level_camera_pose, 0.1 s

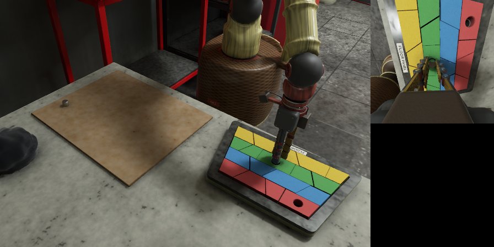R 287 637 634, 0 100 -1, -59 -1 -81, 20. Base. Camera 709, 1 64 77, 100 -2 0
R572659409500600499441499419020 B500500500

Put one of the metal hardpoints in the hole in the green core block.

R572661409500600499441499419014
